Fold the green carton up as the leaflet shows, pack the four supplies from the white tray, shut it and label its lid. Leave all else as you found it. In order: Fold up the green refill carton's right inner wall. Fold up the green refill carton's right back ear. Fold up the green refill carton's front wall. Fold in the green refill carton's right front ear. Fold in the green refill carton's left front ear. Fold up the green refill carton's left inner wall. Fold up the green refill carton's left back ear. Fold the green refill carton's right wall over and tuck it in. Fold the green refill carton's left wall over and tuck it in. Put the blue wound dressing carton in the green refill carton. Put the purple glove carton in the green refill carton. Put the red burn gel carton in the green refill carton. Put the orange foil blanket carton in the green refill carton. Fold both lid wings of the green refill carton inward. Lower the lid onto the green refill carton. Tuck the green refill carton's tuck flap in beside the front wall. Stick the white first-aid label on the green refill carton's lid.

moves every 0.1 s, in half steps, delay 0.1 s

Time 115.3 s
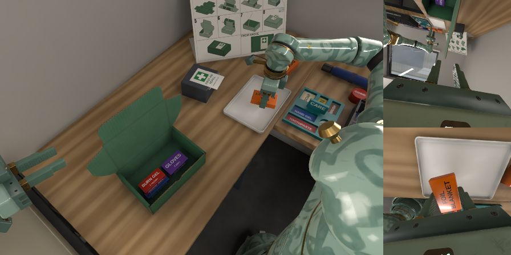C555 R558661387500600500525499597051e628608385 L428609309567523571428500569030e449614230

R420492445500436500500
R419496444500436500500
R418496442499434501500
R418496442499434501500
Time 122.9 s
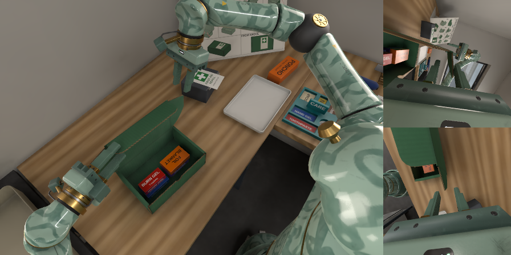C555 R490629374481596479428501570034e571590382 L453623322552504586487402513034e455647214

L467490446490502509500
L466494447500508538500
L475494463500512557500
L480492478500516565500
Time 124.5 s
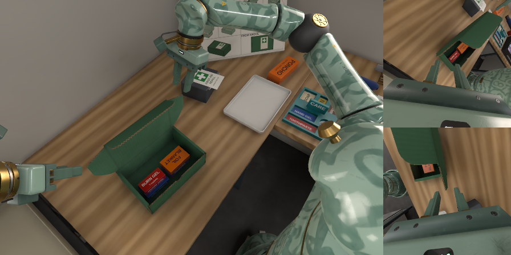C555 R490629374481596480428501570034e571590382 L432619306533583545594477473034e449602226

L499520520487556539500
L500518521484558536500
L499516520484554530500
L499510511489534518500
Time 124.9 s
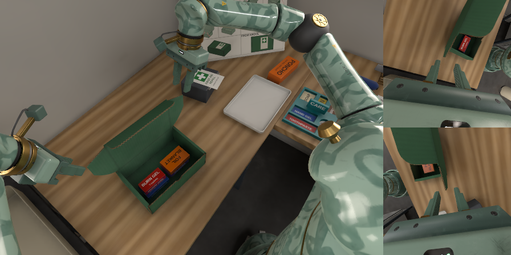C555 R490629374481596480428501570034e571590382 L431624310524593527582495443034e452596236

L500502503495512507500
L501500499500502503500
hold
hold
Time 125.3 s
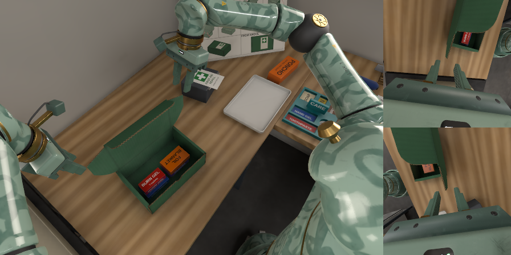C555 R490629374481596479428501569034e571590382 L431625312519596519572499431034e454593241

hold
hold
R500518494501500501500 L507520505
R500538492503502503500 L512540513504502502500
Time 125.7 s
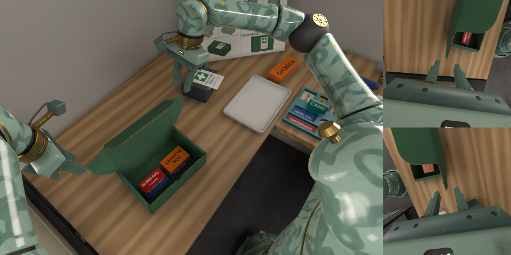C555 R490630374481596480428500569034e572591382 L431627312519596520572500431034e454594241

R499548493503502503500 L515550516
R500544492503502503466 L513546515503502503466
R502526493 L510528508
L504510502
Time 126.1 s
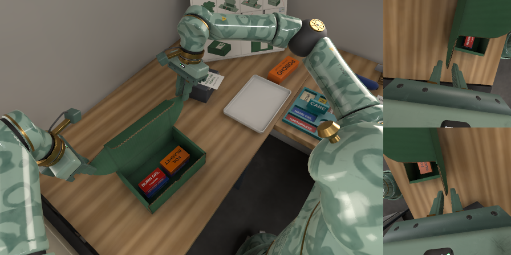C555 R490639372479596482429498570002e573596385 L434636316518596521571502430002e452600239

hold
R501502499500502500500 L501500499501498499500
R507502493500520500500 L507500493501480499500
R512502486500540500500 L516502488501460499500
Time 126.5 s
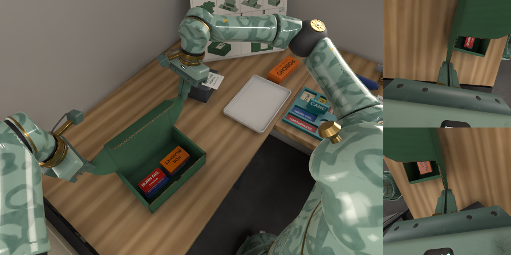C555 R490639372479596482431498572002e573596385 L434636315517596522573503432002e452601239

R515502481500550500500 L520502487501450499500e486526458
R512502478499550501500 L522502488501450499500
R510502478499550501500 L523502493501450499500
R507502478499550501500 L524500494500450497500
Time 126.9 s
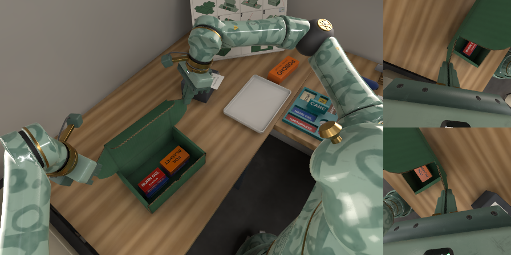C555 R493639367472596492464497593002e579597386 L439636312507596528594503466002e449605229

R505502476499552499500 L526500496500450497500
R503502476497552500500 L526500498501450499500
R501502475499550501500 L527500500500450500500
R498502474500550500500 L527500503501450499500
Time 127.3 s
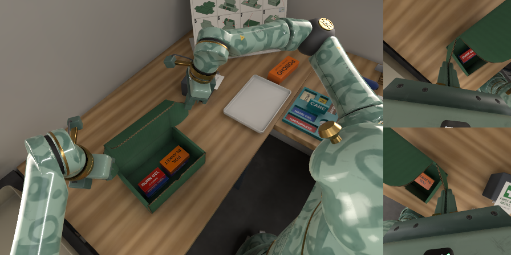C555 R494639363470595502501498600002e578596386 L444636311497595530600502502002e448607227

R498504474499550501500 L528500504503450500500
R497504473501550504500 L528500504504450502500
R497506473503550506500 L528502504506450503500
R494506473503550506500 L528504507507452502500
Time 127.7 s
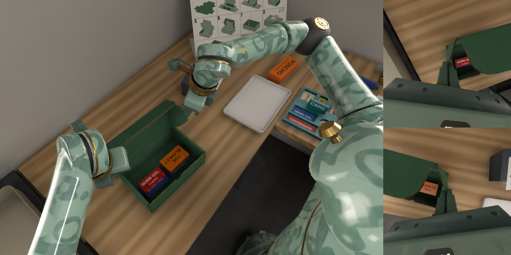C555 R494639357470594514538498593002e573594384 L449637312485594529592502539002e449608228

R494506473501550507500 L527504508508452503500
R493506474501548507500 L527502508508452503500
R491506476502548509500 L525502510510452502500
R491508478501546510500 L522504512511454503500
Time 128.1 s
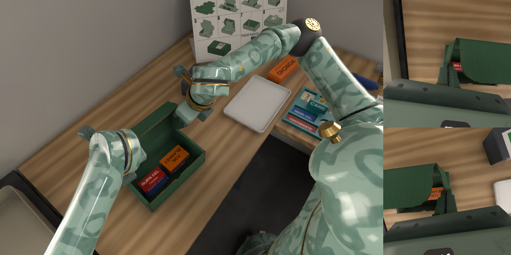C555 R492640352472592527568500573002e566592380 L454638314473592528572500569002e449608232

R495512486508530515500 L514510506514472509500e501500507
R502518493513512518500 L510514499516490515500e496500484
R503522494516502518500 L506518495519498518500e494502473
R503524497519500518500 L504520496519500518500e496500474
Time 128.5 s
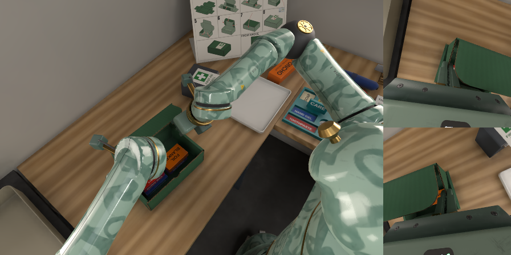C555 R492643350466586537577503564002e563592379 L457640314462587533562497578002e449608232

R503526500519500518500 L503522497518500519500e495498477
R501528501519500518500 L501524499518500519500e498498483
R500530503519500518500e486492488 L500526500518500519500e498498486
R497530503518502516500e481482482 L501526501516500518500e499482490
